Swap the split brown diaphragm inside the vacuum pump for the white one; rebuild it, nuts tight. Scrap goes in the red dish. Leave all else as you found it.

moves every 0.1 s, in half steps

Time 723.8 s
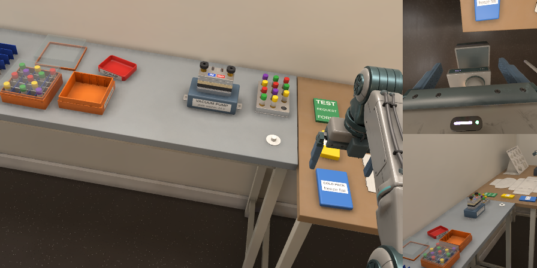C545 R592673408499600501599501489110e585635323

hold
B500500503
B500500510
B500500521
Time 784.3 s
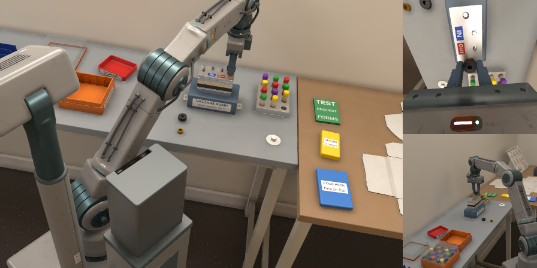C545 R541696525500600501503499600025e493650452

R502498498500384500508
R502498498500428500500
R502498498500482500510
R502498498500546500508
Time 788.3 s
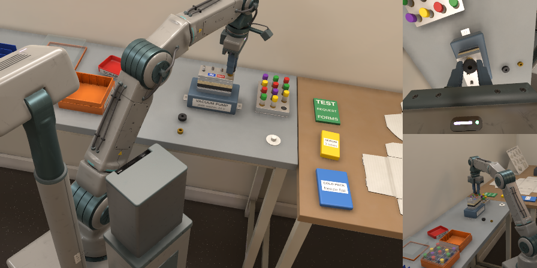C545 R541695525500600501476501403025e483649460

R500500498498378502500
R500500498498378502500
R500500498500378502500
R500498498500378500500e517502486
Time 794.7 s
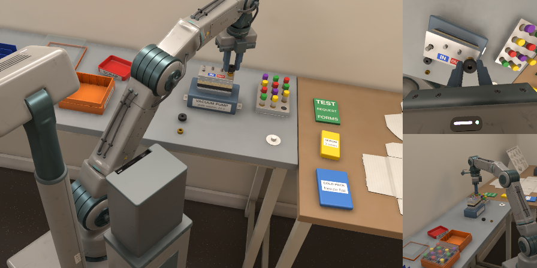C545 R541695525500600500591500542025e489650455

R502492498500378502500
R502492498500378500500
R502494498500378500500
R500500500500378500500
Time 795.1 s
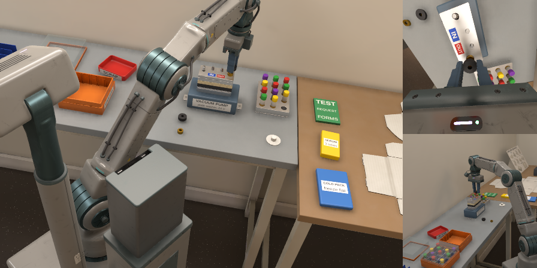C545 R541694524500600500535500594025e492650453

R500500500500378502500
R500500500500386502500
R498500500500426500500
hold
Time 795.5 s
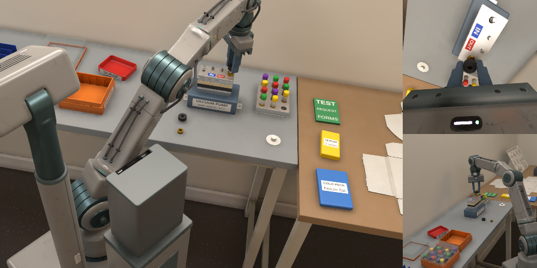C545 R541694524500600500460500592025e495651452

hold
R500500500500500500500
hold
R500498500
R500486500500502500500
R502472496500506500500
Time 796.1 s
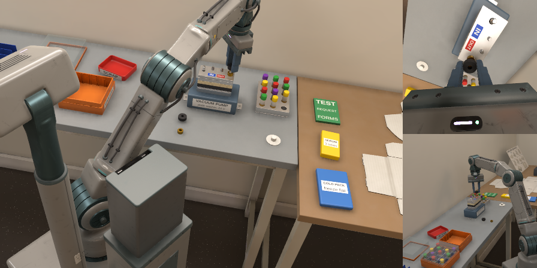C545 R541693524500600500460500592025e494651452

R506464479500522500500
R511466456500540500500
R519486433500562500500
R521510421500578500500e478468444
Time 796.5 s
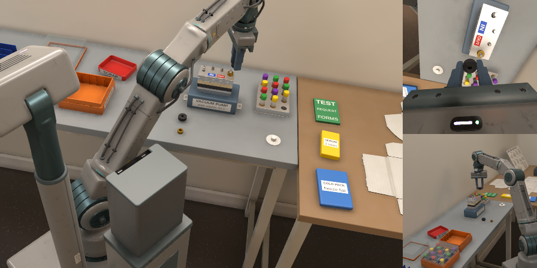C545 R543687518500600500480500598025e492648448

R519536423500586500500e474472449
R515554436500588500500e473478461
R513566452500590500500
R512572462498590500500
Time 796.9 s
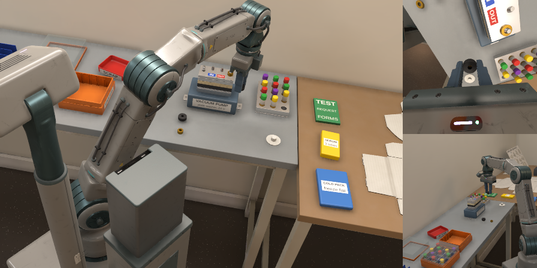C545 R547698502500600500550500587025e487643439

R507580473498590500500
R504586479500588498500
R502588486500584498500
R501586490500574500500
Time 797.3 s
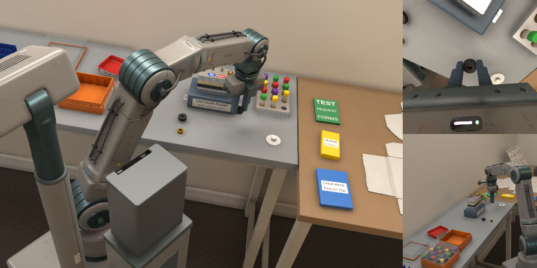C545 R548716497500600500592500539025e485642439

R502570496500552500500
R500550498500532500500
R500532500
R500524500500504500500
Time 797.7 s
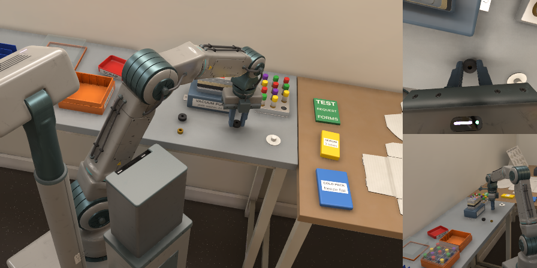C545 R548728497500600500599500513025e486643441

R500512500
hold
hold
R500500500500500500514
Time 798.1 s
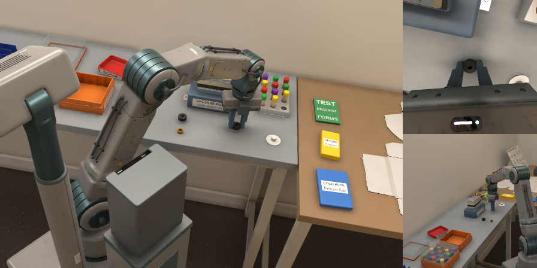C545 R548729497500600500599500513025e487644441

hold
hold
hold
R500496500
R500486500
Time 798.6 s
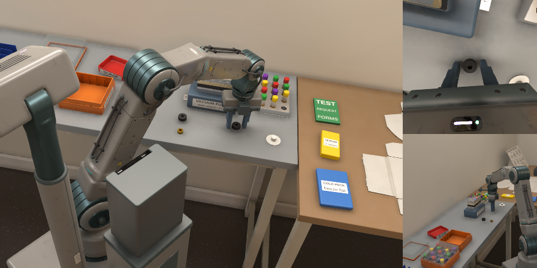C545 R548729497500600500599500513039e487644441

R500470500500502500500
R500450500500516500500
R500434502500534500491
R497418506500558500500
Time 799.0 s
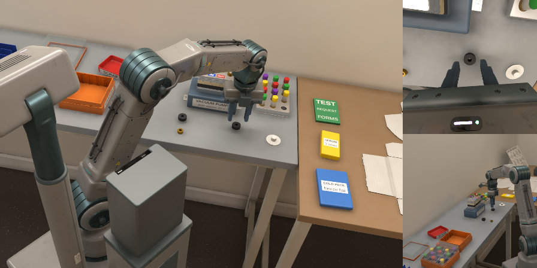C545 R548719497500600500600500501037e484643440

R497410510500578500500e490496499
R496410517498590498500e494498505
R495416523498592498500
R490426535500590500500
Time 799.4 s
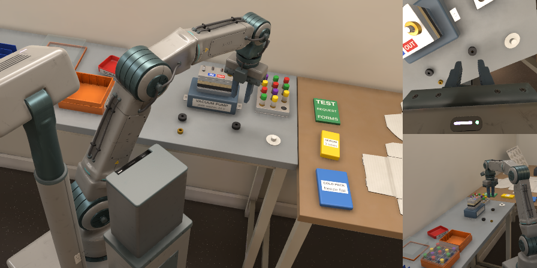C545 R547701500500600500582500443030e483642442

R489434544500590500500
R486450558500592500500
R482466571500590500500
R481494579500586500500
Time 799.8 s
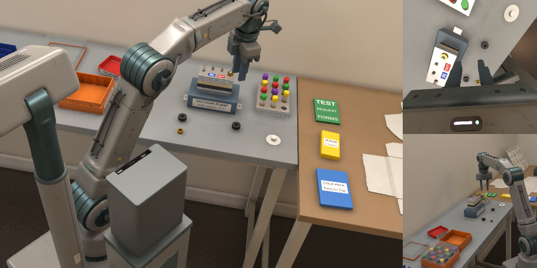C545 R545690510500600500537500407030e484646451

R481518579500578498500
R484538556500558498500
R491544529500536500500
R499538508502516500500
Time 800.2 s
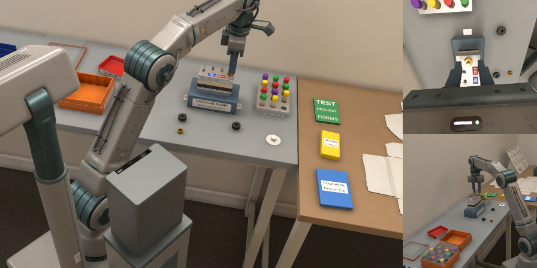C545 R542694524500600499488500401030e485649459

R500530504
R498516500
R500504498500500500482
hold
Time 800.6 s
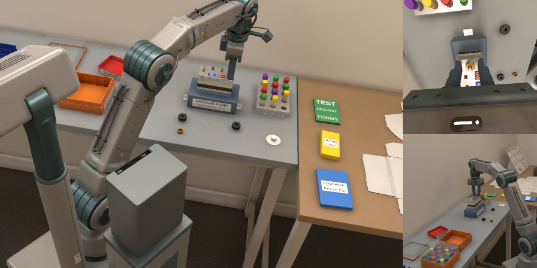C545 R541699525500600500484500401025e484649459

hold
R500500500500500500493
hold
R500500500500500500493
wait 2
R500486500
R500470500
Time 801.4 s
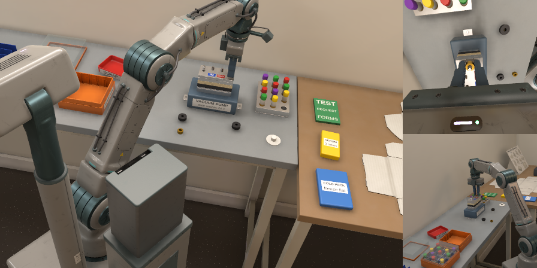C545 R542698524500600500484500401017e484649459

R502460498
R506460495500498500500
R516480482500494500500e515502490
R530506466500488500500
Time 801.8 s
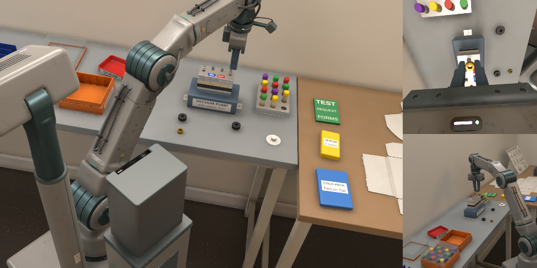C545 R543691523500600500486500401017e486650459

R546540448500480502500
R556566441500472502500
R559586437500466500500
R555596439500464500500
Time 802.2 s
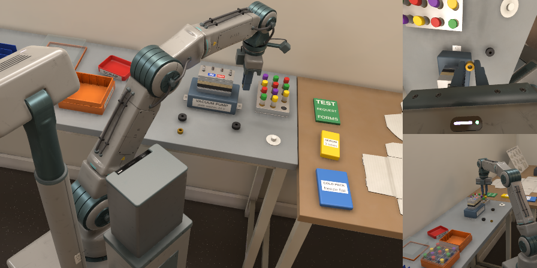C545 R554704511500600500505500400017e489649453

R545602451500466500500
R534600464500470500500
R520580480500480498500
R509556489500488498500
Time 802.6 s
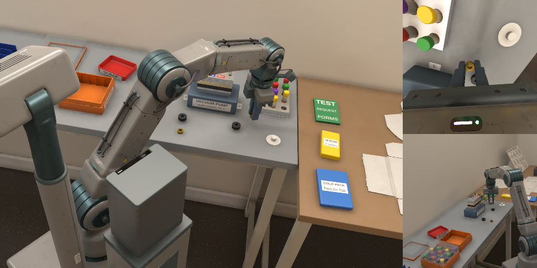C545 R562724503500600500526500403017e493650451

R502536498
R500526500
R498514500
hold
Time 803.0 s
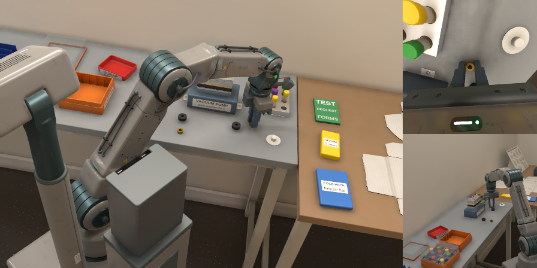C545 R562730503500600500528500404017e494650451

hold
hold
R500500500500500500511
hold
hold
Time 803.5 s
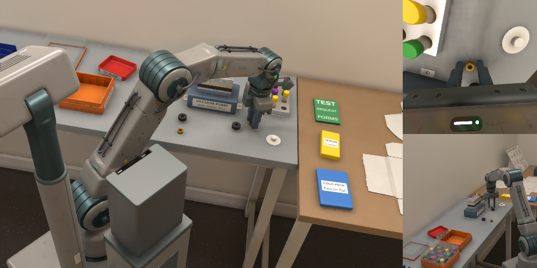C545 R562730502500600500528500404028e494650451

R500500500
R500492500
R500480500
R500462500500502500500
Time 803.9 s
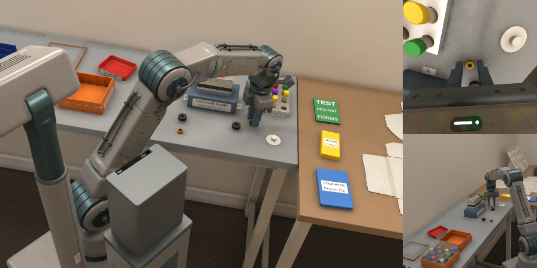C545 R562728502500600500528500404028e494650451

R498446502500506500500
R491428507500514500540
R476408517500526500540e483490496
R461400531500534500536e480490500
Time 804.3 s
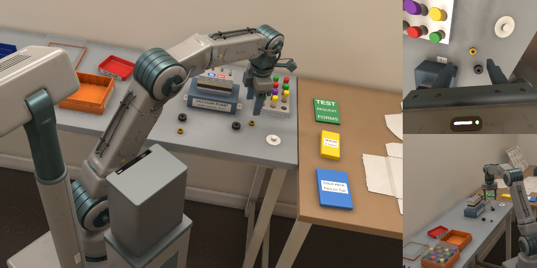C545 R560713504500600500518500402064e491648450

R446404540500540500500
R431416552500540500500
R422426559500534500500
R418446562500524500500
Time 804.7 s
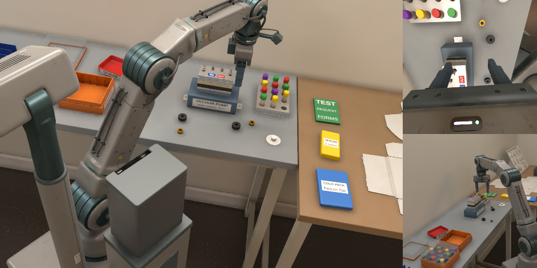C545 R544693516500600500488500401069e485647453

R420468561
R433494550
R453518533
R476542519
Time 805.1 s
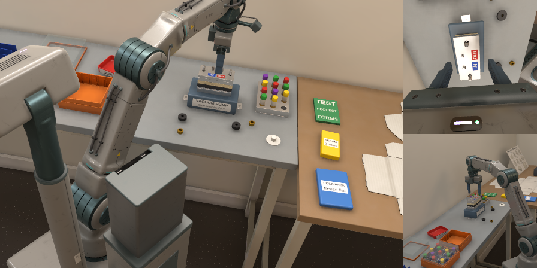C545 R531694526500600500486500401069e480646456

R491560507
R498566502
R500560500
R500548500
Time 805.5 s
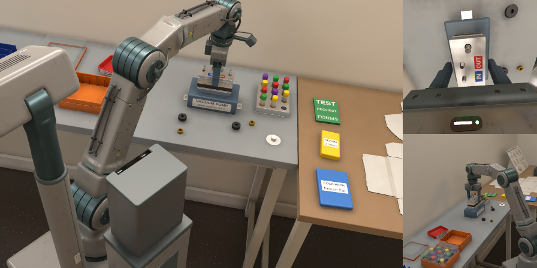C545 R531705526500600500486500401069e479646456

R500536498
R500520498
R500508500
R500500500500500500460
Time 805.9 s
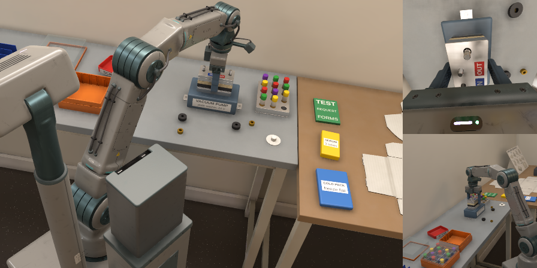C545 R531711526500600500486500401069e479646456

R500500500500500500460
R500500500500500500460
R500500500500500500490
R500500500500500500490
R500500500500500500490
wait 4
R500486500e506500495
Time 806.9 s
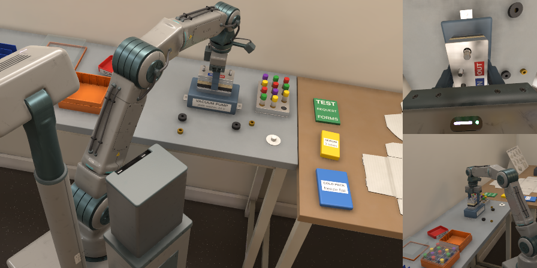C545 R531710526500600500486500401054e479646456

R500474500
R500460500
R500452500
R500452500
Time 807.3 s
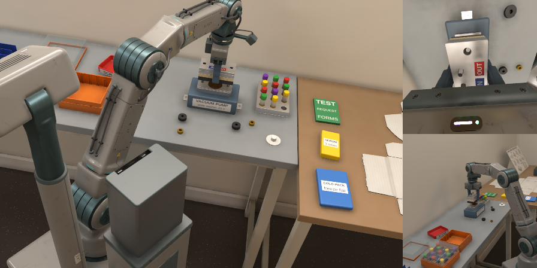C545 R531702526500600500486500401054e479646456

R500454498
R500456500
R500456500
R500462500
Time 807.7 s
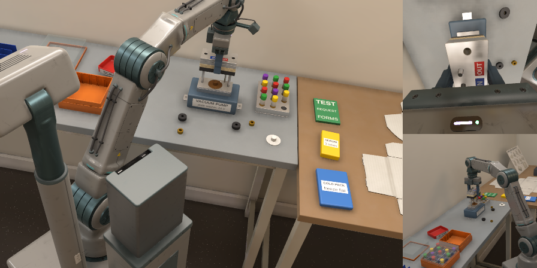C545 R531695526500600500486500401054e479646456

R498470500
R498482500
hold
R500498498
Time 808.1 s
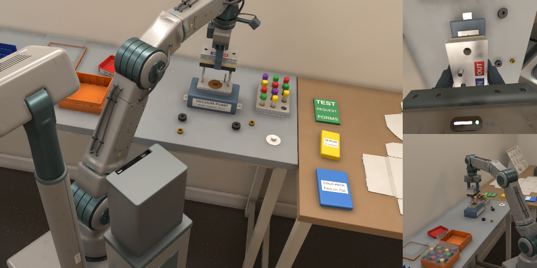C545 R531691526500600500486500401054e480647457

hold
hold
R499490492
R498486480
R495496460
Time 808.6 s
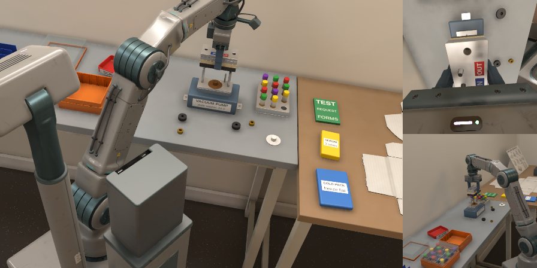C545 R531690524500600500486500401054e479646455

R492512447
R491532435
R490548429
R492560430
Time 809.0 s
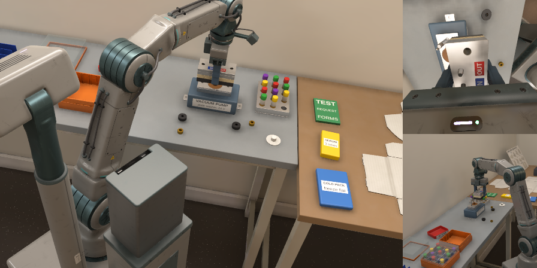C545 R529697511500600500486500401054e473640444

R493566436
R492572447
R493576455
R494578466
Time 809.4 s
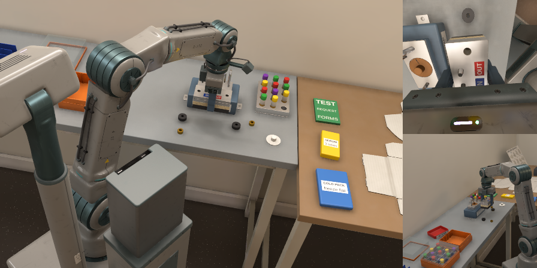C545 R527713500500600500485500401054e468637437

R497574476
R499560488
R499544494
R498530498
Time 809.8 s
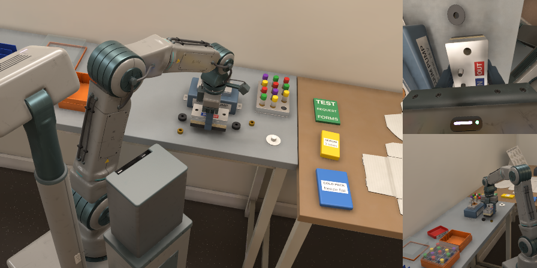C545 R527726496500600500485500401054e469638438

R498518498
R500508500
hold
R500498500
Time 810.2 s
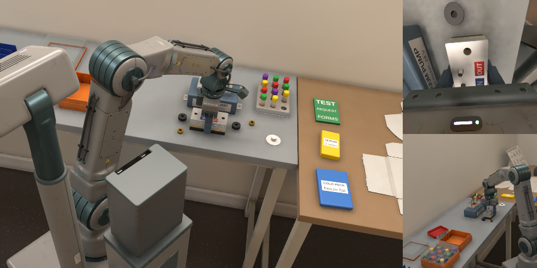C545 R527730496500600500485500401054e470638439

hold
R500500500500500500514
hold
hold
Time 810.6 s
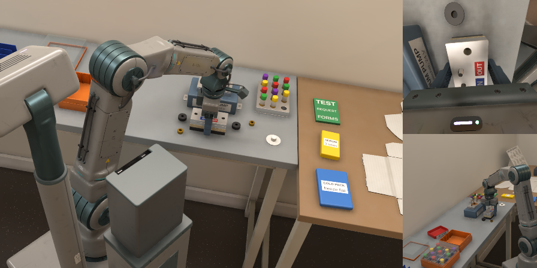C545 R527730496500600500485500401068e470638439

hold
R500498500
R500488500
R500472500
R500454498
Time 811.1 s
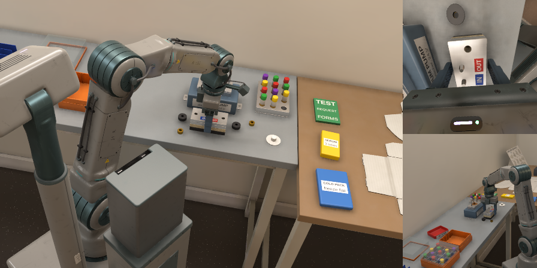C545 R527726496500600500485500401068e469638438

R500440500
R500428502
R501418506500500500460
R503408526
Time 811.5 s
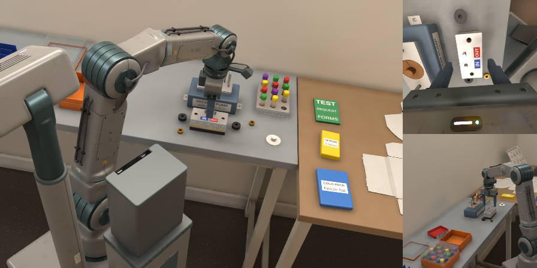C545 R527709497500600500485500401053e467637436

R508404549e521508522
R511416577e537516546
R513430593
R512456601
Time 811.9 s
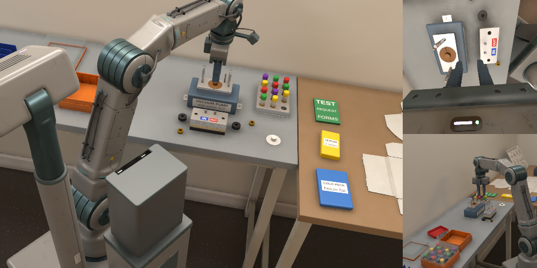C545 R529692514500600500486500401028e473640444

R510478591
R507502566
R503516540
R502514518
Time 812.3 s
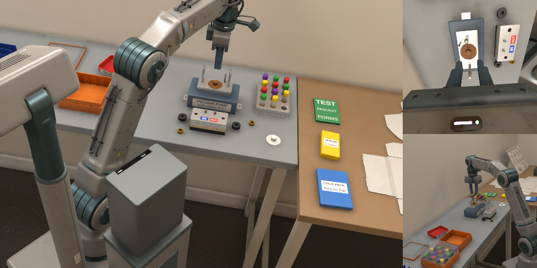C545 R531693526500600500486500401028e479646456

hold
hold
hold
R500516500
R500534500
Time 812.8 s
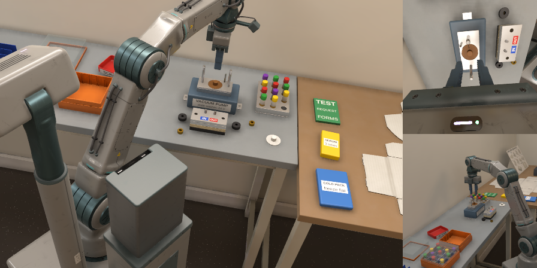C545 R531694526500600500486500401028e479646456

R500550500
R498556498
R498554498
R500546500
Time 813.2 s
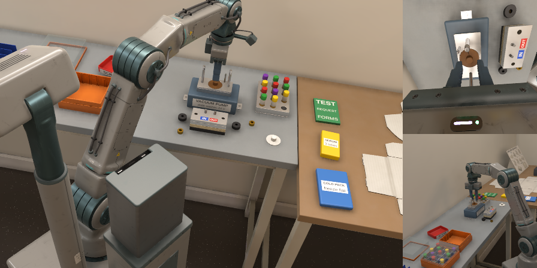C545 R531705526500600500486500401028e479646456

R500536500
R500528500
R500514500
hold
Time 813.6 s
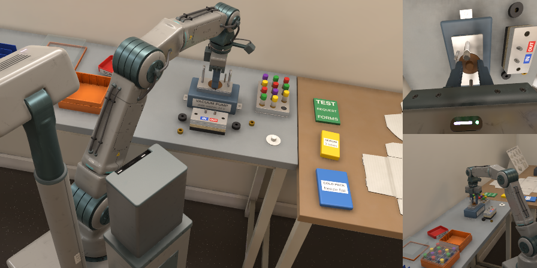C545 R531711526500600500486500401028e479646456

R500500500
R500500498500500500484
hold
hold
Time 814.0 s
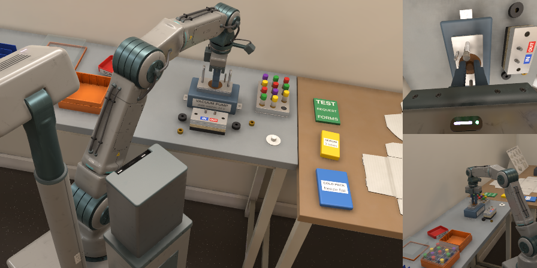C545 R531711526500600500486500401015e479646456

hold
hold
R500500500500500500496
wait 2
R500486500
R500470500
R498450500
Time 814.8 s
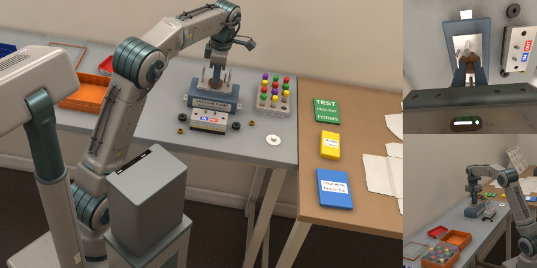C545 R531708526500600500486500401015e479646456

R496436502500498500500
R488414503500492500500e504502500
R479400506500490500500e504504504
R457400513500488500500e495502509
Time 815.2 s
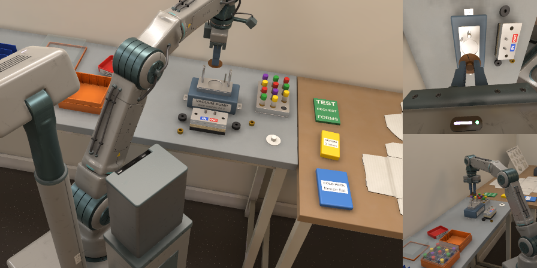C545 R527688527500600501491501400015e479646456

R434416522500486500500
R413442528498486500500
R397468534498484500500
R387496537500482500500
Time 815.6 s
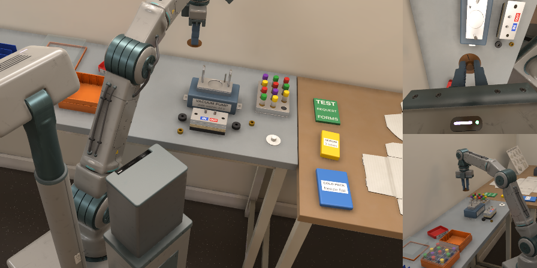C545 R511678532500600500501500400015e474645458

R385514537500482500500
R389530535500482502500
R391542537500482502500
R395550534500482500500
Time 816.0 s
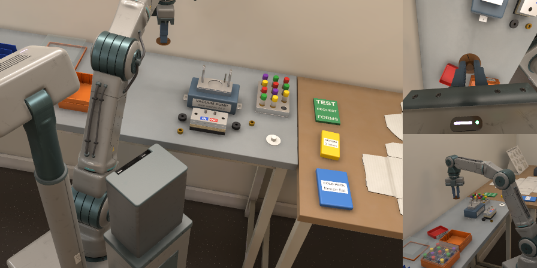C545 R485685541500600499516499401015e465644458

R397554532502482500500
R401560531502482500500
R403564531500484500500e484506516
R405570531500484502500
